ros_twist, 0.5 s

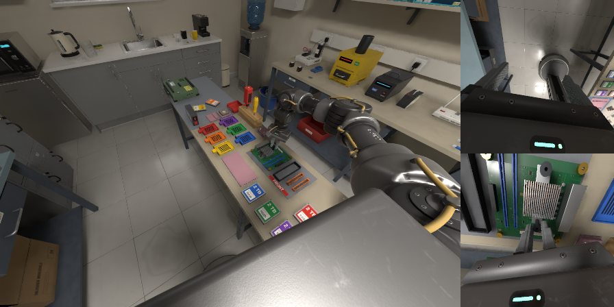R 567 -486 69, 0 0 -100, 88 48 0, 17. L 477 416 438, 0 0 -100, 0 -100 0, 110. Base. Camera 121 -30 701, 59 -25 -77, -39 -92 0

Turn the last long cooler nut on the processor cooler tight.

right_twist: {linear: {x: 0.000, y: 0.000, z: -0.002}, angular: {x: 0.00, y: 0.00, z: 2.08}}
right_gripper: {position: 0.021}
left_twist: {linear: {x: 0.000, y: 0.000, z: 0.000}, angular: {x: 0.00, y: 0.00, z: 0.00}}
left_gripper: {position: 0.110}
cmd_vel: {linear: {x: 0.000, y: 0.000}, angular: {z: 0.000}}
